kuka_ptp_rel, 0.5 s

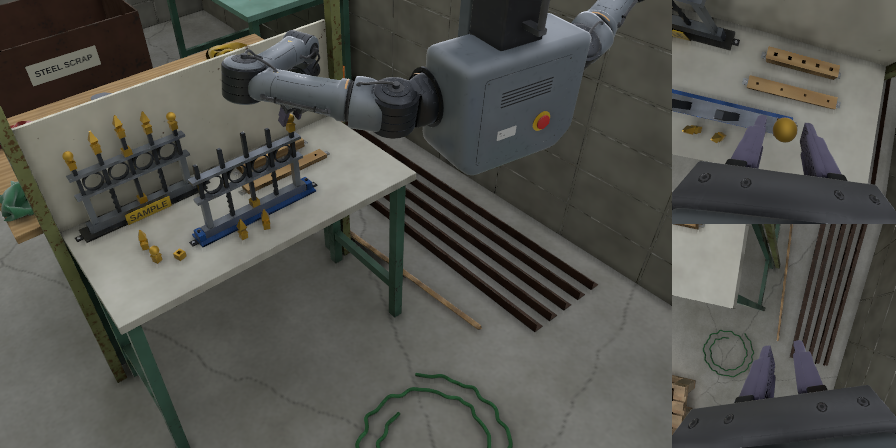R joints 123 70 -115 117 -76 9 -75, 460 -347 374, 22 14 -97, 54 -84 0, 27. L joints 101 52 -107 110 -69 -22 -21, 554 293 290, 45 10 -89, 23 -97 1, 45. Torso joints 468. Base. Camera -948 843 1260, 68 -31 -66, -45 -89 -5

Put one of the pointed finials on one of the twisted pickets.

R: PTP_REL {A1 -0.18, A2 0.03, A3 -0.10, A4 0.00, A5 0.20, A6 -0.19, A7 -0.05}
L: PTP_REL {A1 17.33, A2 3.14, A3 -14.84, A4 14.01, A5 -6.51, A6 6.76, A7 26.70}
L: GRIP(41.6)
SET_torso({t1 1.8})
